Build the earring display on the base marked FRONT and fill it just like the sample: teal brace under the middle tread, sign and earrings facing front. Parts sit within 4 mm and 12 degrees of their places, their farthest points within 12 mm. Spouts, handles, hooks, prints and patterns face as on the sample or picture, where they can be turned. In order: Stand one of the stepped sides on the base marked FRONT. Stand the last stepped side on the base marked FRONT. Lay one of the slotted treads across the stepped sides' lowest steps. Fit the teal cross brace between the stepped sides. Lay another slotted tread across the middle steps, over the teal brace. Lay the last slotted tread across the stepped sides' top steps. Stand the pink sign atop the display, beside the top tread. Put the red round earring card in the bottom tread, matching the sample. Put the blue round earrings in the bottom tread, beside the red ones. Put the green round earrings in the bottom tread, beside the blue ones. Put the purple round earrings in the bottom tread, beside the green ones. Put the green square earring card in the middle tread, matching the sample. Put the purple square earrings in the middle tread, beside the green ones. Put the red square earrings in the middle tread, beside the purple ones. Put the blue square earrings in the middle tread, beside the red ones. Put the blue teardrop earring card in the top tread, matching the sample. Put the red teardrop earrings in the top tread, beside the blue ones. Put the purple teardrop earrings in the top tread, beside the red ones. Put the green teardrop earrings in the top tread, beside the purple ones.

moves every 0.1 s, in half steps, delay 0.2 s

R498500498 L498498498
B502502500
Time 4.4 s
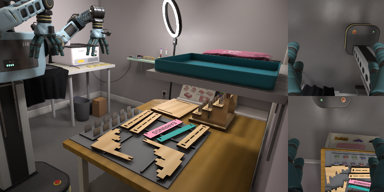C518 R395528483500600500549500587111t519434631i519566631m481566631r481434631e373504417 L438531550500600500451500413112t519566631i519434631m481434631r481566631e391491609

B508506501
R498500500 L498500500 B517513503
B526520505
B534526506
B540531506
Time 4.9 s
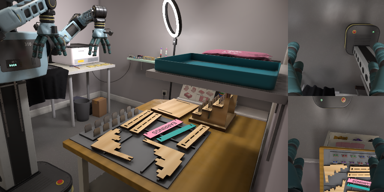C518 R402528484500600500548500588111t519434631i519566631m481566631r481434631e381505419 L444531552500600500452500412112t519566631i519434631m481434631r481566631e398491611

B545536507
B549539508
R498498500 B552541509
B554542509
B554542509
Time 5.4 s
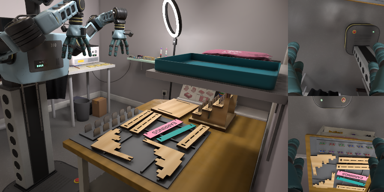C518 R434528492500600500546500589111t519434631i519566631m481566631r481434631e414504425 L475531561500600500454500411112t519566631i519434631m481434631r481566631e426491617

B553541509
B550539508
B546536507
B541532507
B535527506
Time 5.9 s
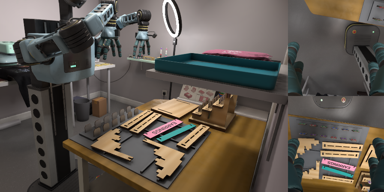C518 R469528501500600500543500590111t519434631i519566631m481566631r481434631e451504433 L508532571499600500457500410112t519566631i519434631m481434631r481566631e456491626

B528521505
B519515503
B511509502
hold
hold
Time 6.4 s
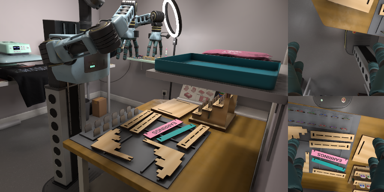C518 R486528505499600500541500591111t519434631i519566631m481566631r481434631e469504438 L523532576499600500459500409112t519566631i519434631m481434631r481566631e471491631

hold
hold
hold
hold
hold
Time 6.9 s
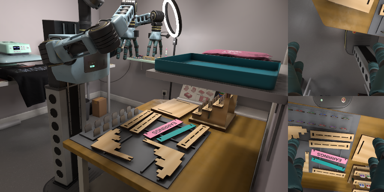C518 R486528505500600500541500591111t519434631i519566631m481566631r481434631e469504438 L523531576499600500459500409112t519566631i519434631m481434631r481566631e471491631

hold
hold
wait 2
E493505
E473519
E448537
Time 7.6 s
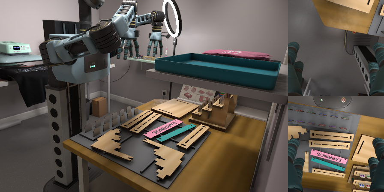C518 R486528506500600500541500591111t519434631i519566631m481566631r481434631e469504438 L523531576500600500459500409112t519566631i519434631m481434631r481566631e471491631

E433548
E440543
hold
hold
hold
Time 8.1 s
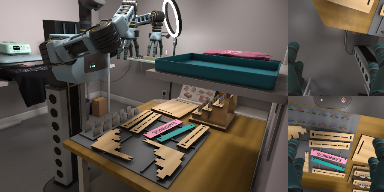C518 R486528506500600500541500591111t519434631i519566631m481566631r481434631e469504438 L523531576500600500459500409112t519566631i519434631m481434631r481566631e471491631

hold
hold
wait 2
R499502496503504503500t500511500i500490500m500490500r500510500
R499508492507510508500t500512500i500488500m500488500r500512500e491498482
R502516484514522514500t500511500i500489500m500489500r500511500e484504465
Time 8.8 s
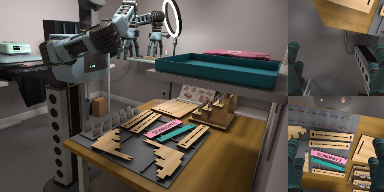C518 R486528505499600500542500591111t519437632i519564631m481564631r481436631e469505438 L523531576500600500459500409112t519566631i519434631m481434631r481566631e471491631

R504522477521532520500t500510499i500490499m500490499r500510499e482518453
R507528469526542528500t500511500i500489500m500489500r500511500
R508534465530548533500t500511500i500489500m500489500r500511500
R510536464533550534500t500512500i500489500m500489500r500511500
R509536462533550534500t500511500i500489500m500489500r500511500
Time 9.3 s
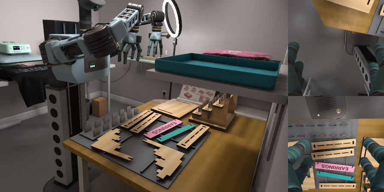C518 R487533501485597518563496577074t519456631i519546631m481546631r481454631e465510428 L523531576500600500459500409112t519566631i519434631m481434631r481566631e471491631

R507534463532550537500t500512500i500489500m500489500r500511500
R507534463530550538500t500512500i500489500m500489500r500511500
R509532462530550538500t500505500i500488500m500488500r500512500
R510532460530550538500t500505500i500495500m500495500r500505500
R510530460530550538500i500494500m500494500r500506500
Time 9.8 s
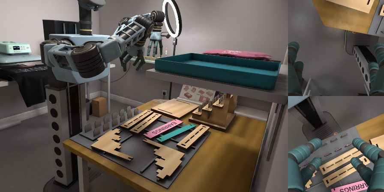C518 R489541494472582549589502546041t519473631i519530632m481530632r481470632e456525415 L523531576500600500459500409112t519566631i519434631m481434631r481566631e471491631

R507530458529550540500t500507499i500492498m500492498r500508498
R508528460529550540500t500501499i500498499m500498499r500502499
R508528460527550541500t500499500i500499500m500499500r500501500
R510528460527550541500
R510528460527548541500
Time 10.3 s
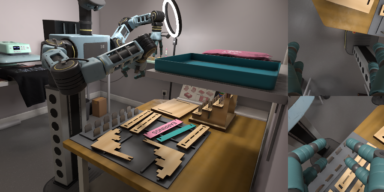C518 R492547485475559576596525512031t519476631i519524631m481524631r481476631e443537406 L523531576500600500459500409112t519566631i519434631m481434631r481566631e471491631

R509528458527548541500
R508526460527548541500
R508526460527550541500
R508526460527550541500
R508528460527550541500
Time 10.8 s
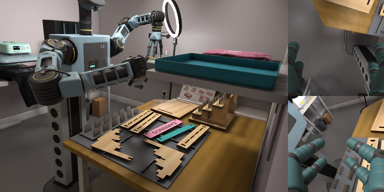C518 R495552477492536593583554486033t519475631i519524631m481524631r481476631e427543401 L523531576499600500459500409112t519566631i519434631m481434631r481566631e471491631

R506528461526548544500
R506528461526548544500
R506528461525548542500
R506528461525550542500
R506528461525550542500
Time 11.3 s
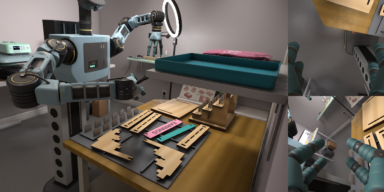C518 R498558468520518596552582474033t519475631i519524631m481524631r481476631e412544399 L523531576500600500459500409112t519566631i519434631m481434631r481566631e471491631

R506528461526550544500
R506528461525550542500
R506530461525550542500
R506530461525548542500
R506530461526548544500
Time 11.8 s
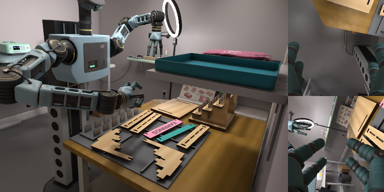C518 R500565459551512585512597480033t519475631i519524631m481524631r481476631e399540399 L523531576500600500459500409112t519566631i519434631m481434631r481566631e471491631

R506528461526548544500
R504528462525550542500
R504528460525550542500
R504530460525550542500
R504530460527550541500
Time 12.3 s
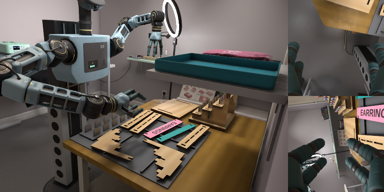C518 R502571449575518564475597502033t519475631i519524631m481524631r481476631e391534399 L523531576500600500459500409112t519566631i519434631m481434631r481566631e471491631

R502530461527550541500
R500528461527550541500
R500528461525550542500
R498526462525550542500
R496528463525550542500
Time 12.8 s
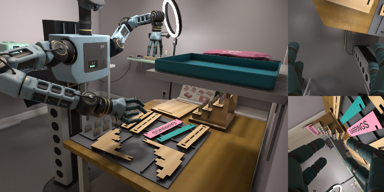C518 R504578440587533537454581535033t519475631i519524631m481524631r481476631e388531400 L523531576500600500459500409112t519566631i519434631m481434631r481566631e471491631

R494528464525550542500
R492526464525550542500
R491526465524552540500e513504495
R487526466524552540500e517504493
R485524467524552540500e523504493
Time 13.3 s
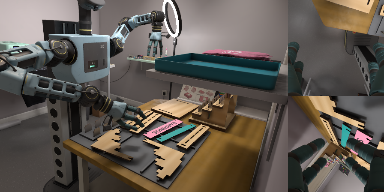C518 R503585431582556513452555568033t519475631i519524631m481524631r481476631e389531399 L523531576500600500459500409112t519566631i519434631m481434631r481566631e471490631

R482524466524552540500
R482522466524554540500
R481522469524554540500
R481520469522554541500
R479520469522552541500
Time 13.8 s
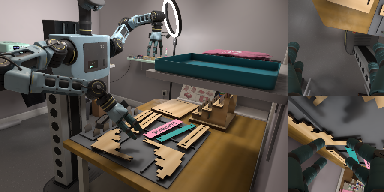C518 R499591423563578496473527592033t519475631i519524631m481524631r481476631e394532398 L523531576500600500459500409112t519566631i519434631m481434631r481566631e471491631

R478518470522552541500
R478518470522552539500
R476518471520554539500
R476518471521554541500
R476518473521552541500
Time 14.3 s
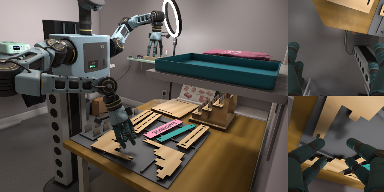C518 R493596416533594491508507599033t519475631i519524631m481524631r481476631e403536397 L523531576500600500459500409112t519566631i519434631m481434631r481566631e471491631

R480518476519548538500
R484520481515544533500
R489520487512534525500
R493516494509522518500
R495510498504512509500
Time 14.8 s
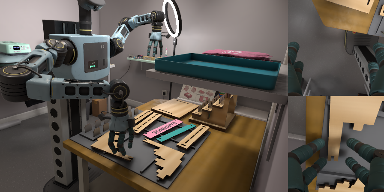C518 R489601411504600498542500591033t519475631i519524631m481524631r481476631e411540398 L523531576500600500459500409112t519566631i519434631m481434631r481566631e471491631

hold
hold
hold
R501510502
R503520501
R501524502
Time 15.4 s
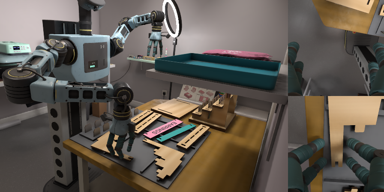C518 R488602410500600500547500588033t519475631i519524631m481524631r481476631e413541398 L523531576500600500459500409112t519566631i519434631m481434631r481566631e471491631

R500522500
R498514501
hold
hold
hold
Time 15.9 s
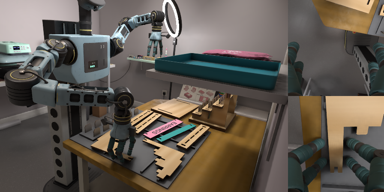C518 R489607411500600500547500588033t519475631i519524631m481524631r481476631e414542399 L523531576500600500459500409112t519566631i519434631m481434631r481566631e471491631

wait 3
R498498501
hold
hold
R498498501t500511500i500490500m500490500r500505500 Lt500488500i500512500m500512500r500488500
hold
Rt500505500i500494500m500494500r500505500 Lt500489500i500511500m500511500r500489500
Ri500499500m500499500r500505500 Lt500489499i500510499m500510499r500490499
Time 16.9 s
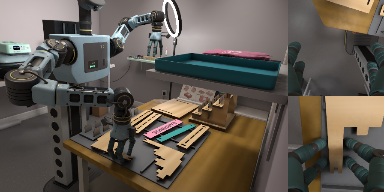C518 R489607411500600500547500588020t519482631i519519631m481519631r481479631e414542399 L523531576500600500459500409098t519557632i519442632m481442632r481558632e471491631

Rr500505499 Lt500489500i500511500m500511500r500489500
Rt500509497i500488496m500489496r500510497 Lt500489500i500511500m500511500r500489500
Rt500520491i500471486m500471486r500525488 Lt500488500i500512500m500512500r500488500
Rt500528485i500459474m500459474r500537477 Lt500488500i500511500m500511500r500489500
Rt500526486i500462476m500462476r500536478 Lt500488500i500511500m500511500r500489500
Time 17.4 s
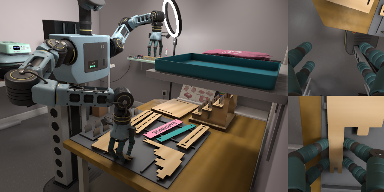C518 R489607411500600500547500588017t519484631i519517631m481516631r481483631e414542399 L523531576500600500459500409067t519540631i519457631m481457631r481543631e471491631

Rt500525488i500463477m500464477r500534480 Lt500488500i500512500m500512500r500488500
Rt500524488i500464478m500465478r500533481 Lt500488500i500512500m500512500r500488500
Lt500493500i500512500m500512500r500488500
Rt500523489i500464479m500465479 Lt500495500i500506500m500506500r500493500
R497498499500498500500 Lt500497500i500506500m500506500r500494500
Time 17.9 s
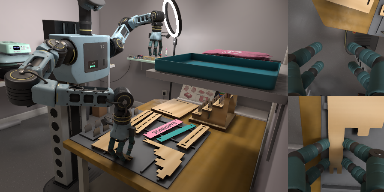C518 R489607411500600500547500588016t519484630i519517631m481516631r481483630e414542399 L523531576500600500459500409032t519523631i519474631m481474631r481526631e471491631

Lt500496499i500505499m500505499r500495499
Lt500490497i500515495m500515495r500485495
Lt500496499i500506498m500506498r500494498
Ri500465479r500532482 Lt500502501i500499501m500499501r500501501
R499492503 Lr500506502
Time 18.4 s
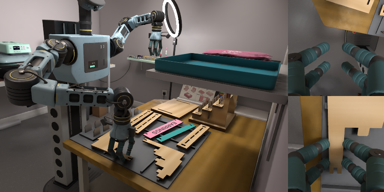C518 R488607410500600500546500589016t519484630i519517631m481516631r481483630e413542399 L523531576500600500459500409011t519514629i519486629m481486629r481513629e471491631

R499480503
R504464511500498496500
R514450525503496492500
R529444553503492486500 Li500499500m500499500
R548440584505488481500
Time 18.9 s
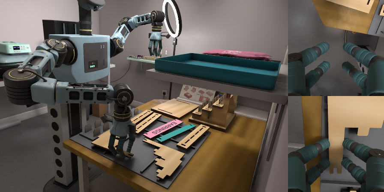C518 R489602412502600500545499589016t519484630i519517631m481516631r481483630e413541398 L523531576500600500459500409021t519519631i519482631m481482631r481519631e471491631

R559442608506484478500e547500505 L499500498498502501500
R566442620508482476500 L500502496496504501500
R566440624507482474500 L502506488493506505500
R563438628509482473500 L504510477488510509500
R559438627509480473500 L506514465484518513500
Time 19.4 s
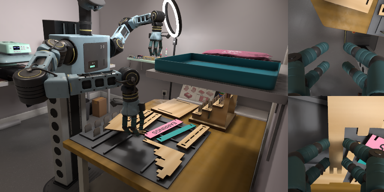C518 R503589435518598505533489594016t519484630i519517631m481516631r481483630e423541400 L523532575498600498457498410022t519519631i519481631m481481631r481519631e472491631

R557436628509480473500 L510518455477524518500
R556436626506480472500 L512524448472526522500
R556434626508482471500 L512528444468528523500
R554436627508482471500 L510530442468530521500
R554436627508482471500 L508532443465530520500
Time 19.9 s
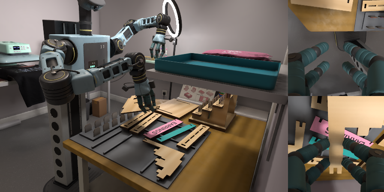C518 R517575463537592514516479597016t519484630i519517631m481516631r481483630e441543407 L525536565483597483444476420022t519519631i519481631m481481631r481519631e483495629

R552438628508482471500 L507534441465530520500
R552438628507482469500e575484561 L505536442463528521500
R552436628507482469500 L505536442463528521500
R550436628507482469500t500522490 L505532447465526520500
R546438624508484471500 L501530452468524517500
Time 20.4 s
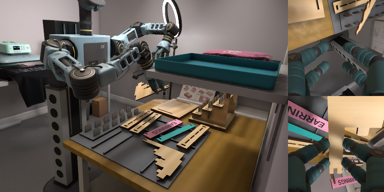C518 R529561492553581524497473596016t519484630i519517631m481516631r481483630e458540420 L527544552461585466435448445022t519519631i519481631m481481631r481519631e493498625

R543444614507486474500 L497530458472520515500
R534454592506488478500 L486532465478514511500
R523466564504492483500 L478534470
R512478536504496488500 L473534474
L469536476
